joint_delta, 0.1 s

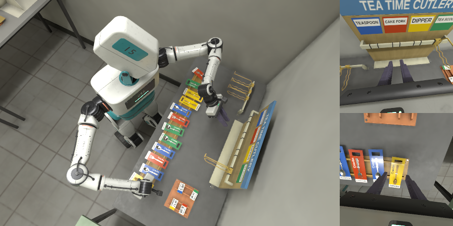R joints 102 50 -114 92 101 -83 25, 463 -309 72, -14 -3 -99, 22 -98 0, 67. L joints 109 53 -94 118 61 -83 86, 567 250 275, 70 13 -70, 29 -95 12, 26. Torso joints 300. Base. Camera 543 -257 1311, -21 29 -93, 71 70 5

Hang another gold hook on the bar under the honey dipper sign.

R500500500501499500501500 L484596494560467517470500 B500500500
